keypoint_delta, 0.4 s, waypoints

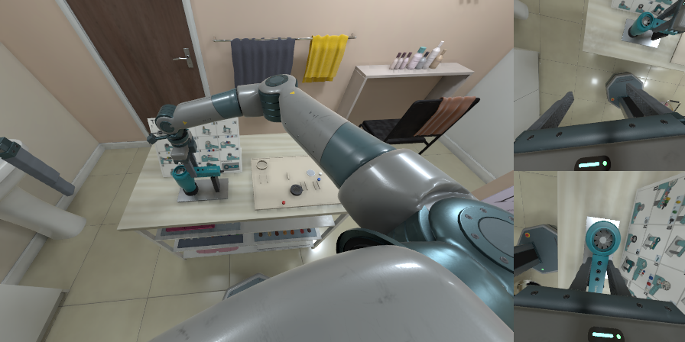R -267 580 454, 0 100 0, -7 0 100, 36. L -464 309 165, 0 100 0, 91 0 41, 128. Base. Head -24 52. Camera 1584, 0 79 62, 100 0 0

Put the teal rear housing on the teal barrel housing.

R501513499497500536502500465 L500500499 B500500500
